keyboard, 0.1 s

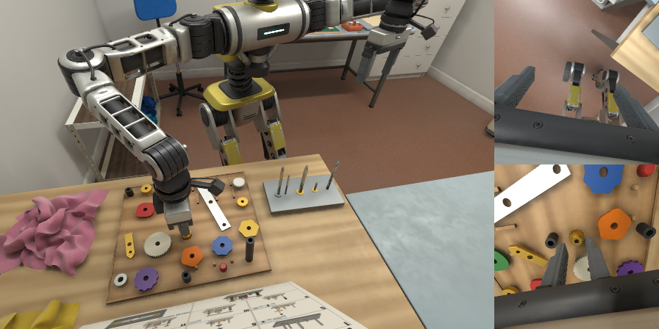R -134 513 314, 0 100 0, 27 0 -96, 26. L 371 315 692, 0 100 0, -84 0 -55, 110. Base. Camera 571, 2 71 71, 100 -2 0

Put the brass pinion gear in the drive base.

R> a1 f6
